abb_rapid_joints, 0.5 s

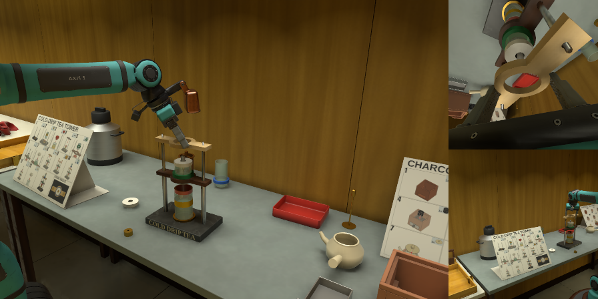R joints 27 -20 111 -14 64 31, 472 -261 297, 28 -39 -88, 81 59 0, 81. Base. Camera -437 -763 610, 88 35 -32, 37 -93 1
MoveAbsJ [26.6,-20.0,110.6,-14.3,64.1,31.0], vmax, fine, tool0;
g_MoveTo 80.8;
Set_base [0.0,0.0,0.0];

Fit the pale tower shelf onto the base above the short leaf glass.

MoveAbsJ [26.7,-19.9,110.7,-14.3,64.0,30.9], vmax, fine, tool0;
g_MoveTo 97.8;
Set_base [0.0,0.1,0.0];
